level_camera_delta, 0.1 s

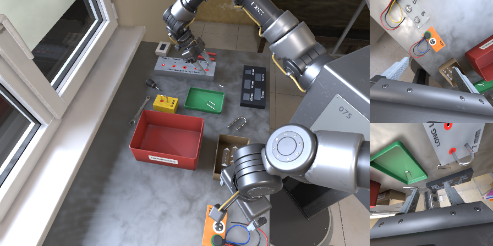R 70 719 784, 57 77 -27, 43 0 90, 63. L 109 588 154, 0 100 0, -44 0 90, 110. Camera 846, -3 83 56, 100 4 0

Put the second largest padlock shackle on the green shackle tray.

R496491555501484501500 L500500500
